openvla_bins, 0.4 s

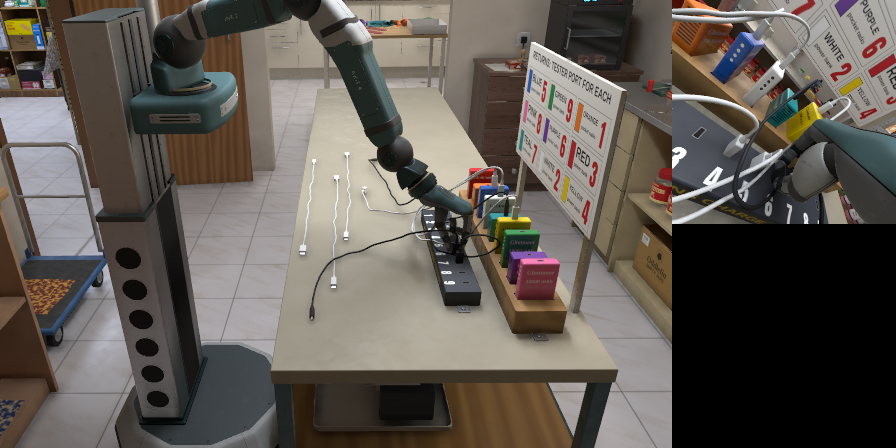R 258 44 1198, 11 95 30, 95 -1 -30, 1, tips 7 36 123, 16 58 126, 7 45 63. Base. Camera 639, -1 -89 -45

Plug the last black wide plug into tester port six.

128 123 126 128 128 128 0 126 103 139 123 154 141 128 127 133 128 128 128
